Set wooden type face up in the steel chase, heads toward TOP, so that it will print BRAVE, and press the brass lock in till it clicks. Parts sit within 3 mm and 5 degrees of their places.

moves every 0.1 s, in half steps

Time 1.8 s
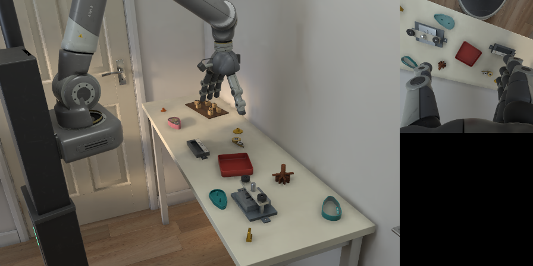C525 R514605551500600500445500584153t500408676i530590678m500590678r470590678e429488538

hold
B500500503
B500500510
B500500521
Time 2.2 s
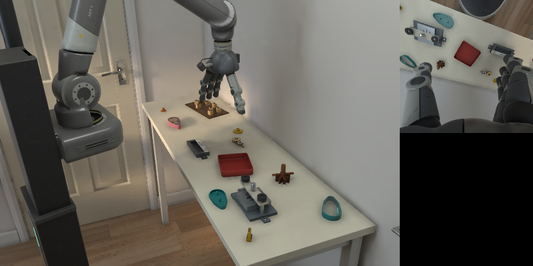C525 R514605554500600500443500582153t500408676i530590678m500590678r470590678e429488539

R499500502 B500500531
B500500540
B500500549
B500500557
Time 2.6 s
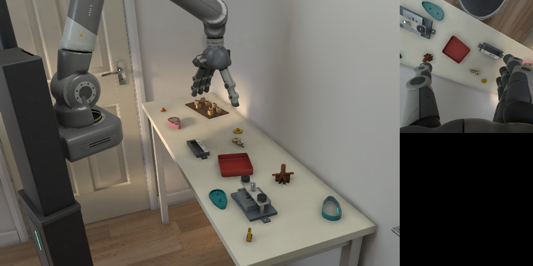C525 R507605571500600500433500574153t500408676i530590678m500590678r470590678e425488544

B500500563
R499500502 B500500568
B500500572
B500500575
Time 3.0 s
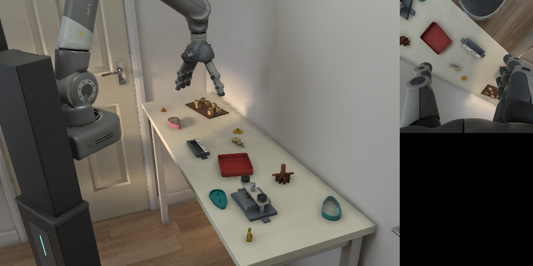C525 R492605595500600500418500558153t500408676i530590678m500590678r470590678e418488551

B500500577
B500500578
B500500577
B500500574
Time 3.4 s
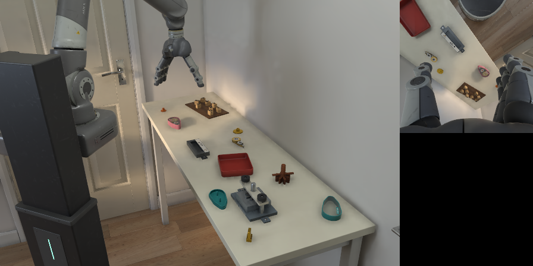C525 R469605618500600500407500537153t500408676i530590678m500590678r470590678e408488557

B500500570
B500500565
B500500559
B500500552
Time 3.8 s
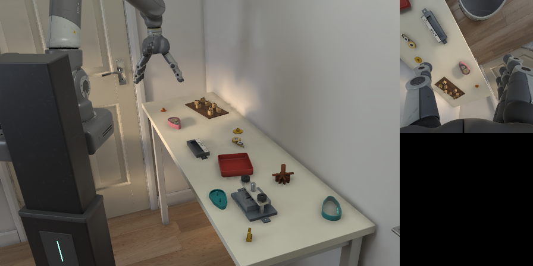C525 R447605632500600500402500518153t500408676i530590678m500590678r470590678e399488561

B500500544
R502500499 B500500534
B500500525
B500500515
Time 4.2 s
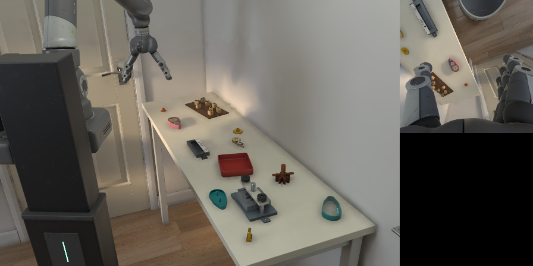C525 R436605637500600500400500508153t500408676i530590678m500590678r470590678e394488562

R503498497 B501500505
B508500498
R502500499 B521500494
B534500490
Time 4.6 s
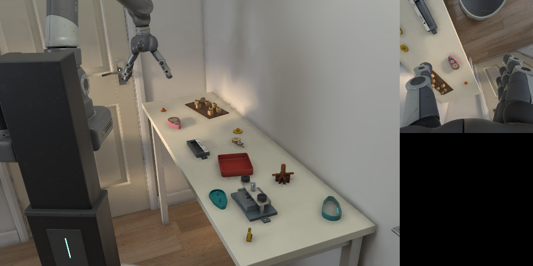C525 R437604642500600501400500509153t500408676i530590678m500590678r470590678e394487565

B545499487
B553499485
B558499485
B560499485
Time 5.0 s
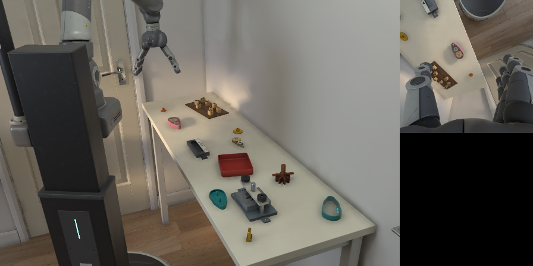C525 R446605664500600500401500513153t500408676i530590678m500590678r470590678e399487588

B558499485
R500500500 B552499487
B544500489
B534500492
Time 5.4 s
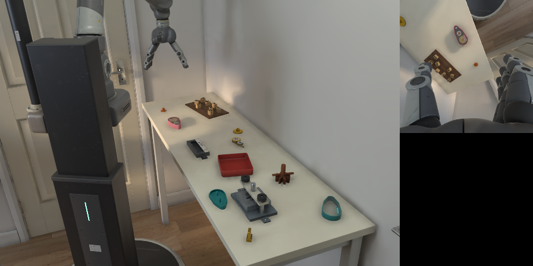C525 R453605684500600500401500517153t500408676i530590678m500590678r470590678e404488611

B521500493
hold
hold
hold
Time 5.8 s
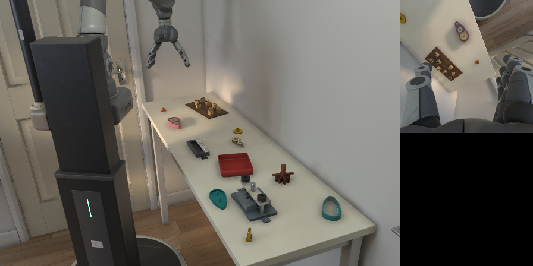C525 R455604686500600500402500518153t500408676i530590678m500590678r470590678e406488616

hold
hold
hold
hold
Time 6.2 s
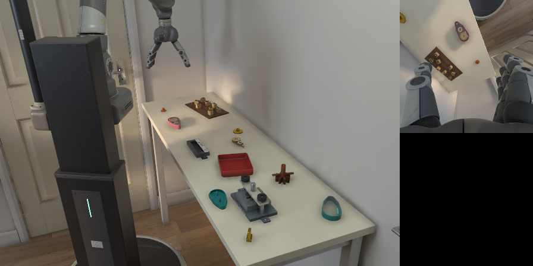C525 R455605687500600500402500518153t500408676i530590678m500590678r470590678e406488616

Ri500503499r500503499
Ri500513494r500513494
Ri500520490r500520490
Ri500528482r500528482
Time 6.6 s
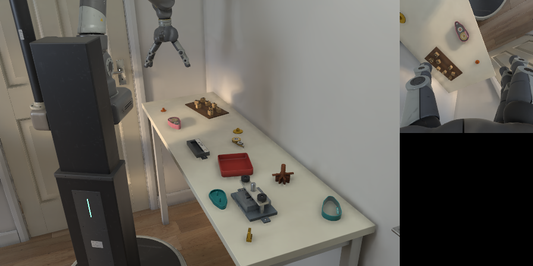C525 R455605687500600500402500518153t500408676i530605672m500590678r470605672e406488616

Ri500522485r500522485
Ri500515489r500515489
Ri500508494r500508494
hold
Rt500501500m500499500
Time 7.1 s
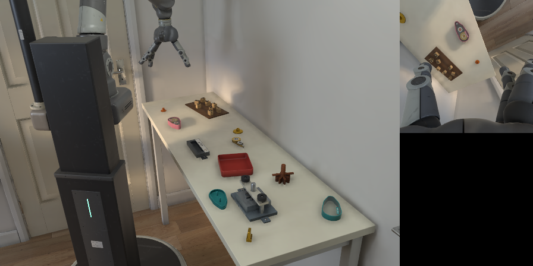C525 R455605687500600500402500518153t500407676i530624657m500590678r470624657e406488616

R503504503501508504500t500509500m500491500
R509508510503522510500t500512500m500488500
R517518522503544510500t500511500m500489500
R522528533501568504500t500509499m500490499
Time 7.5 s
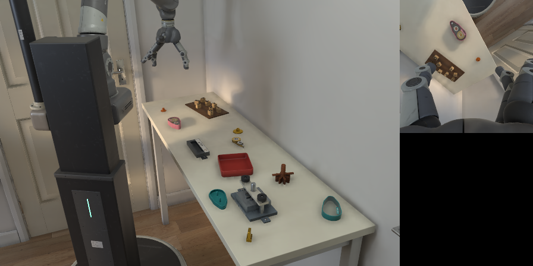C525 R457607689495600502407495536137t500418676i530623658m500579679r470623658e407489620

R523538537500580500500t500508499m500489499
R524544539502582499500t500507500m500489500
R526548540502584499500t500507500m500488500
R526554540502584499500t500507500m500487500e490540567
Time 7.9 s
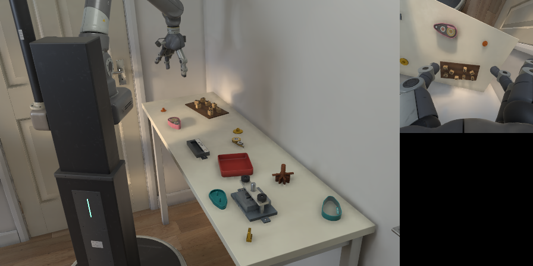C525 R462616698497600504447495585117t500426676i530623658m500566678r470623658e408496633

R526558540502582499500t500507500m500488500
R524560541499584498500t500508500m500488500
R526560540501584498500t500508499m500488500
R526562540502584499500t500509500m500488500
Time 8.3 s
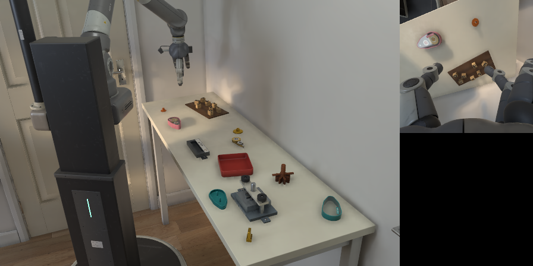C525 R468630707500600505510495599094t500434676i530623658m500551678r470623658e406507649

R526562538502584499500t500510500m500488500
R526560538501584498500t500510500m500488500e481572566
R524556541501582498500t500510500m500488500e481578564
R524554541502582499500t500510500m500488500e487580556
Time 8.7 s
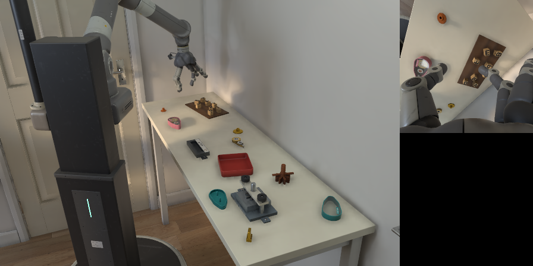C525 R474643716504600503569495573069t500445676i530623658m500537678r470623658e403524664

R526550540502584499500t500511500m500495500
R526546540501584498500t500512500m500495500
R524540541501584498500t500512500m500496500
R524534539502584499500t500512500
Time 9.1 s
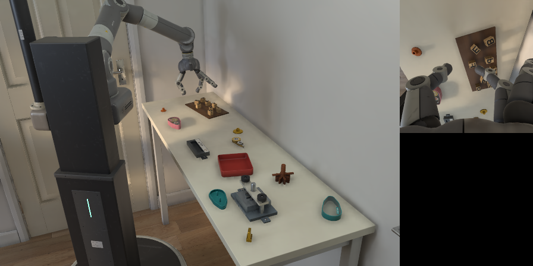C525 R480653725506600500599495515050t500457676i530623658m500530678r470623658e402543674

R525530537502580499500t500512500m500498500
R524524533502572499500t500503499i500501499m500494499r500501499
R515518525502552499500t500510497i500498501m500483494r500498501
R508514514502528499500t500503499i500501499m500498499r500501499
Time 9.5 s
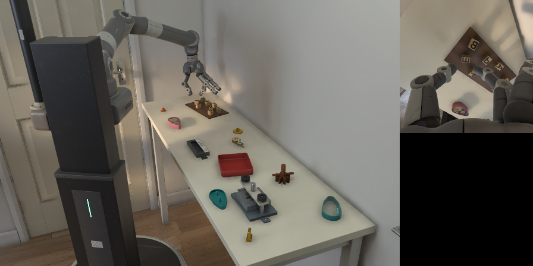C525 R485659732505600497593495463033t500466675i530622659m500522677r470622659e407557678

R504508505502512499500t500510498i500500499m500491497r500500499
R502502501t500502501i500503497m500510503r500503497
R500502500i500505496r500505496
Ri500503497r500503497
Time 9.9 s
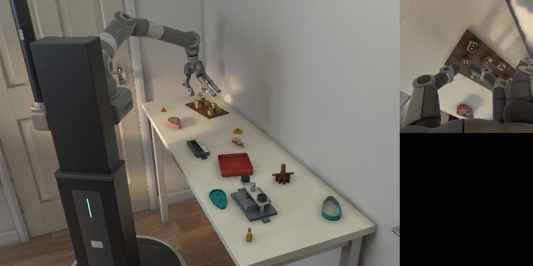C525 R485660733505600498590495458029t500472675i530619662m500523677r470619662e407558678

Rt500499501
Ri500505496r500505496
Ri500508493r500508493
hold
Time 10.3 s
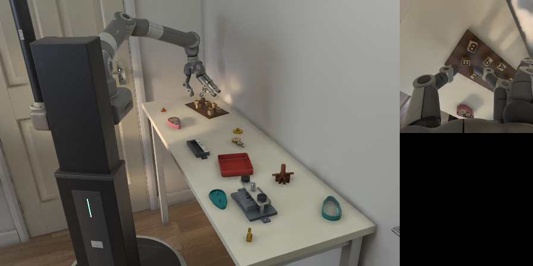C525 R485660733505600498591495458033t500470676i530621661m500527678r470621661e407558678

Ri500504496r500504496
hold
hold
R502504499500498500500
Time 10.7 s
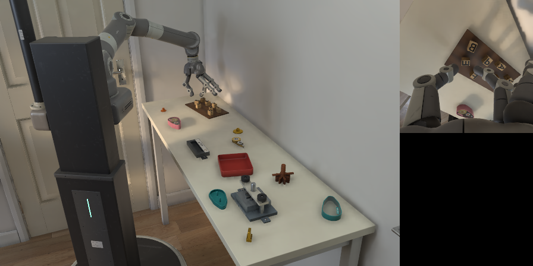C525 R485660733505600498591495458033t500470676i530624657m500527678r470624657e407558678

R502514499500496500500e499514502
R502524499500496500500
R500528500
R500524500
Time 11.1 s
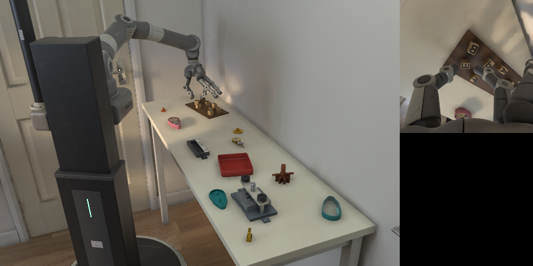C525 R485665733505600498592495460033t500470676i530625657m500527678r470625657e408562679

R499520498
R499516498
R500510500
R500504500
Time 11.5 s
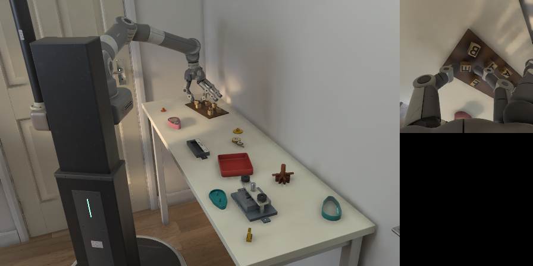C525 R486668733505600498592495460033t500470676i530625657m500527678r470625657e408564679

hold
hold
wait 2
R500502500t500505500m500496500
R500504500
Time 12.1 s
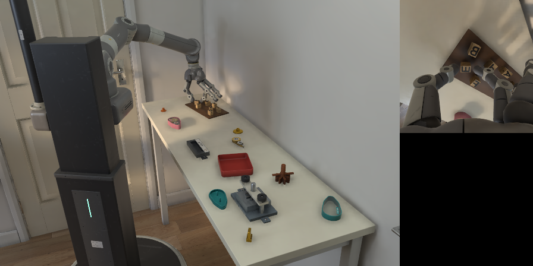C525 R485669733505600498592495460030t500472676i530625657m500526678r470625657e408564679

Rt500505500
Rt500505500m500496500
Rt500505500m500496500
R500496500t500505500m500496500
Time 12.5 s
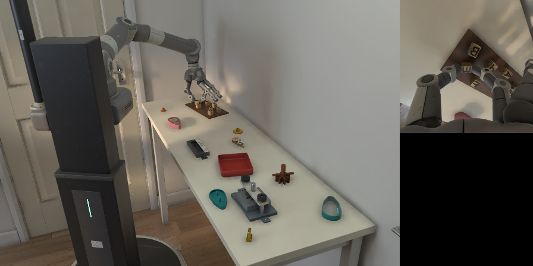C525 R485669733505600498592495460022t500477676i530625657m500522678r470625657e408564679

R500478500t500501500m500499500
R498456494500498500500t500504498i500497503m500493497r500497503
R499438469500494500500t500507497i500493506m500487495r500493506
R499432440500490500500t500509496i500493506m500485494r500493506
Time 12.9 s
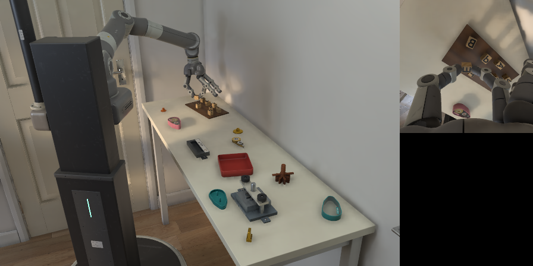C525 R485658728505600499593495463020t500478676i530621660m500521677r470621660e406557678

R499448409500484500500t500509497i500492506r500492506e467422480
R499472386498480501500i500492506m500486496r500492506
R498490378498478501500i500492506r500492506
R500498375498478501500i500492505r500492505
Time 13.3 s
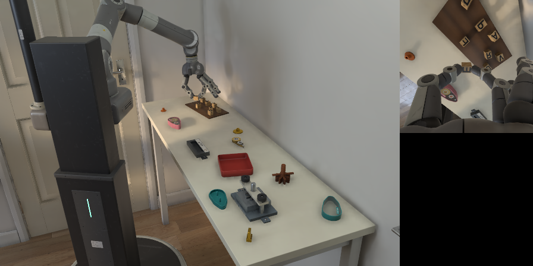C525 R485653703506600500597495478019t500478675i530612667m500520678r470612667e400539672

R499500373498478501500i500492505r500492505e499440469
R498500376498478499500i500492505r500492505
R498500376498478499500i500492505r500492505
R500498375498478501500i500492505r500492505
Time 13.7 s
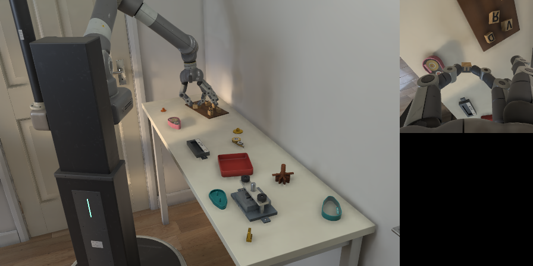C525 R484653675506600501600494495019t500478676i530602673m500520678r470602673e402525664

R500498375498478501500
R498500378498478501500e538452458
R498500378498480501500
R498500376498480501500
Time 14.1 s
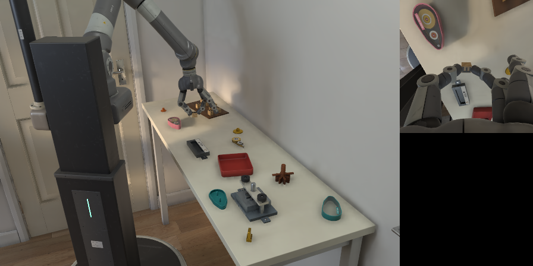C525 R484653647506600502599494512019t500478676i530598675m500520678r470598675e412512653

R500500375498478501500
R500502377498478501500
R498508382498478501500e559476444
R498514392498482501500
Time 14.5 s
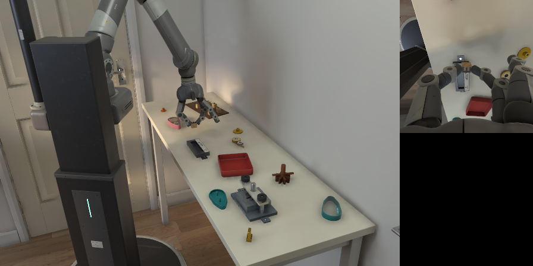C525 R483654620506600502596494529019t500478676i530598676m500520678r470598676e425504639

R499526425498488501500
R500536456498492501500
R499538484
R499532496
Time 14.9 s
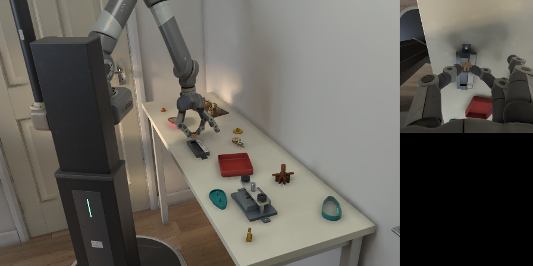C525 R483662612505600502594495534019t500478676i530598676m500520678r470598676e437506634

R500520500
R500512500
hold
hold
hold
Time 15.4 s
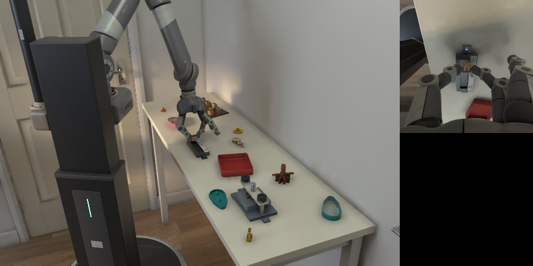C525 R483664612505600502594494533019t500478676i530598676m500520678r470598676e440508634

R500500500
hold
hold
R498504499
R495508497
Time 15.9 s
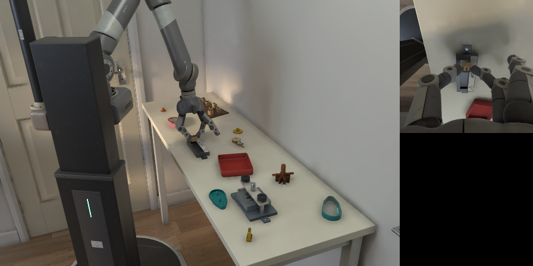C525 R483665612505600502594494533019t500478676i530598676m500520678r470598676e440508634

R495508497
R498506499
R500508500
R500510500
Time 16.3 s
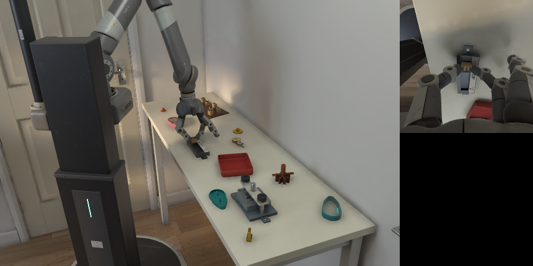C525 R483667611505600502594494533019t500478676i530598676m500520678r470598676e442509634

R501508502
R499504502
R499502502
R499504504
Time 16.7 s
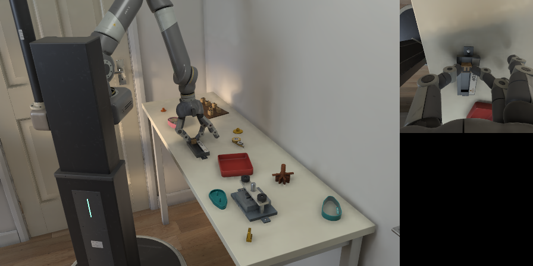C525 R482668612505600502594494533019t500478676i530598676m500520678r470598676e443510635

hold
hold
hold
Rt500507498m500490496
R500502500t500502499m500496499
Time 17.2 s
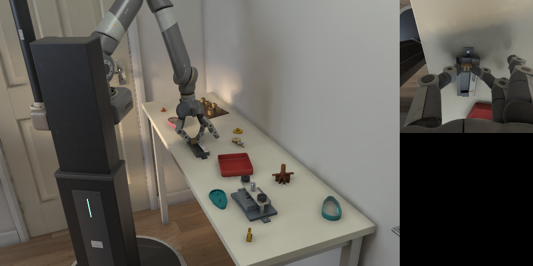C525 R482668612505600502594494533019t500478676i530598676m500520678r470598676e443510635

Rt500499500m500501500
Rt500497500m500502500
Rt500496500m500503500
R500500500t500495500m500503499
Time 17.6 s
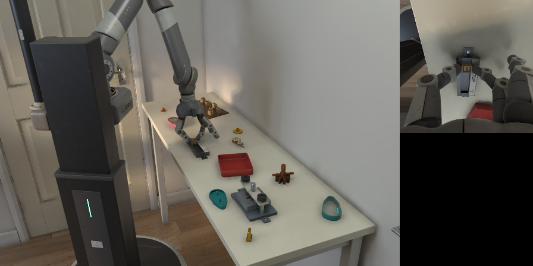C525 R482668612505600502594495533024t500476675i530598676m500523678r470598676e443510635

R500492500t500494500i500513492m500504500r500513492
R500482500i500519487r500519487
R502472506500504500500i500520487r500520487
R505468519500510500500i500515489r500515489
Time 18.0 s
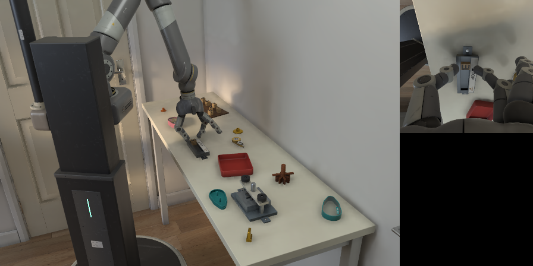C525 R483664613505600502594494532033t500471676i530614665m500526678r470614665e440508635

R517470553502526501500i500510492m500501500r500510492
R530476585504542501500
R537488606506550500500i500505496r500505496
R539496616506556500500e455548575
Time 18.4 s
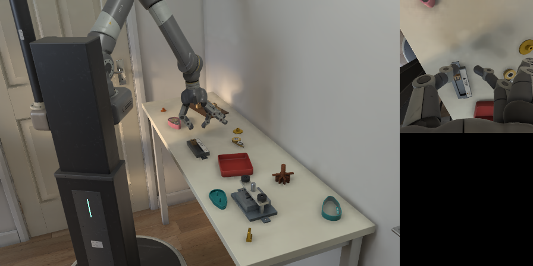C525 R488659630506600504600494504034t500470676i530621660m500527678r470621660e429510645

R540500618506558500500e455556575
R540500620508558498500e459558566
R540500618507560496500
R540500618507560496500
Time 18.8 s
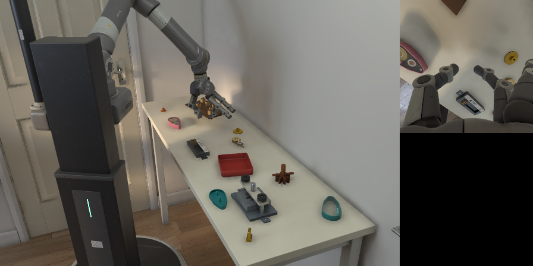C525 R498659656508600505591494459034t500470676i530625657m500527678r470625657e419524661

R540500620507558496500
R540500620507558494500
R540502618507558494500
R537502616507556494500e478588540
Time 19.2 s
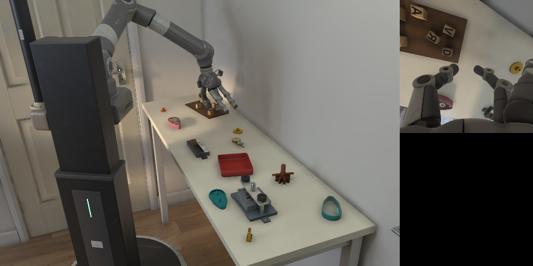C525 R507659683513599503564494423034t500470676i530625657m500527678r470625657e413541672

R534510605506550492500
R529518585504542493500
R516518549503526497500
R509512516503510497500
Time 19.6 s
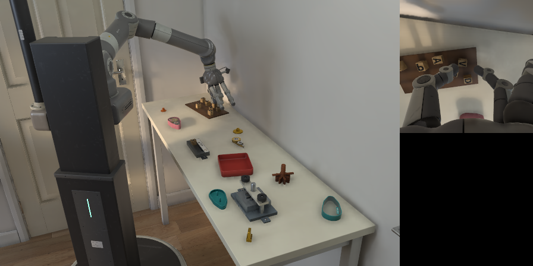C525 R513662701517598500537494407034t500470676i530625657m500527678r470625657e412558678

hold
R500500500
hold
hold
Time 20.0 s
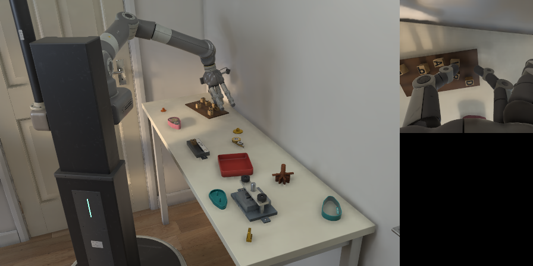C525 R513663702519598501536494407034t500470676i530625657m500527678r470625657e412558678

hold
R488500503500504500500
R477500509500506500500
R472500512500508500500
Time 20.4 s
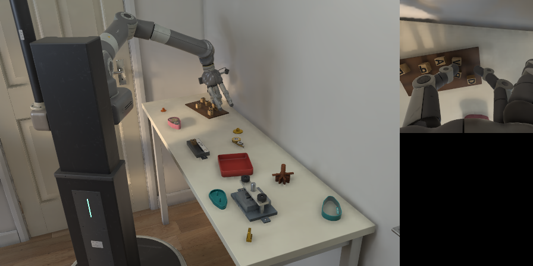C525 R511663703519598501534494406034t500470676i530625657m500527678r470625657e409558678

R474500512500508500500
R474500512500508500500
R476500509500508500500
R481504507500506500500
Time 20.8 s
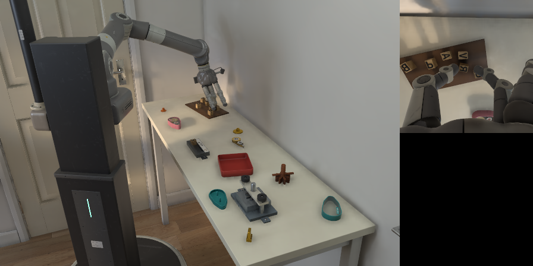C525 R505663705519598500527495404034t500470676i530625657m500527678r470625657e404559679

R491510505
R497512503
R498510501
R500514500
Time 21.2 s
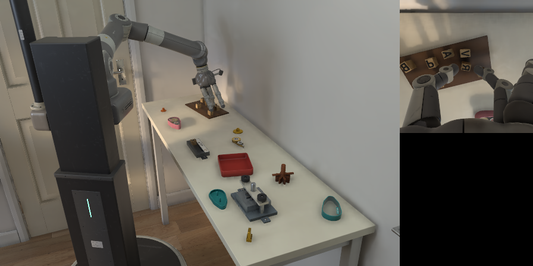C525 R504665706519598500526495404034t500470676i530625657m500527678r470625657e403560679

R500518500
R502516499
R499510498
hold
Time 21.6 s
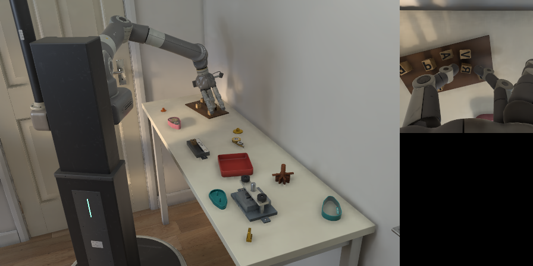C525 R504668706519598499526494404034t500470676i530625657m500527678r470625657e404562679

hold
hold
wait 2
R500488500
R500476500
